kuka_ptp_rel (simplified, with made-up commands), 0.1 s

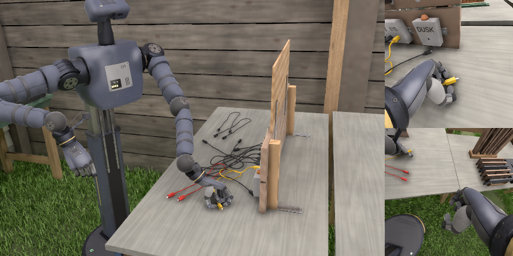R joints -32 85 17 125 76 -55 48, 385 -328 192, -26 33 -91, 95 -8 -30, 13, tips 18 27 106, 17 67 108, 6 43 74, -10 40 66, -21 39 60. L joints 54 -8 -83 30 10 -59 139, 696 26 -4, 43 -24 -87, -48 -88 1, 13, tips 18 -27 106, 18 -66 107, 6 -43 74, -10 -40 66, -22 -39 60. Torso joints 785. Base. Camera 1512 -835 828, -69 62 -38, 68 73 -5

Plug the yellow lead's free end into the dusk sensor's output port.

R: PTP_REL {A1 0.01, A2 0.08, A3 -0.06, A4 -0.05, A5 0.05, A6 0.08, A7 -0.01}
R: GRIP(13.2)
L: PTP_REL {A1 0.01, A2 -0.09, A3 0.01, A4 -0.19, A5 0.02, A6 0.09, A7 -0.03}
L: GRIP(10.3)
L: SET_thumb({thumb_x 0.2, thumb_y -4.3, thumb_z 0.6})
L: SET_index({index_x 0.9, index_y 5.8, index_z -0.1})
